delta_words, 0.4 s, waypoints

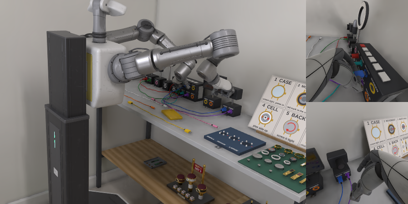R 400 509 1692, 6 81 58, 99 0 -10, 22, tips 15 24 122, 17 77 124, 7 47 80, -11 44 71. L 241 569 2019, 53 73 43, 64 -1 -77, 4, tips 17 -37 122, 19 -67 124, 7 -48 68, -11 -46 60. Base. Camera 655, 2 32 95, 100 -6 0

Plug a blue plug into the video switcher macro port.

R right 0 close 1t500500500m500500500r500500500 L left 1 down 4 away 6 tipaway 1 close 4t504465481i508537473m500500501r500500500 B500500500
